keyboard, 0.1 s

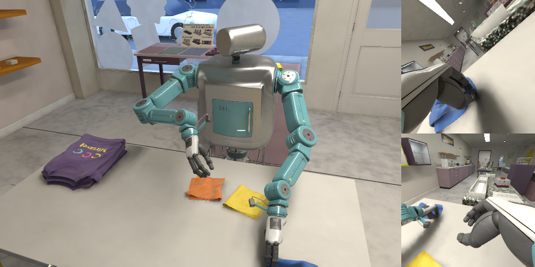R 5 617 852, 57 76 -30, -39 -7 -92, 30, tips 15 25 124, 21 69 125, 4 70 125. L 189 799 607, -7 94 -33, 18 34 92, 2, tips 16 -42 121, 21 -57 123, 4 -61 124. Base. Camera 1618, -2 48 88, 100 4 0

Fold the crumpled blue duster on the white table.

L> x2 thumb -3 29 12 index 1 -18 7 middle 0 -7 4
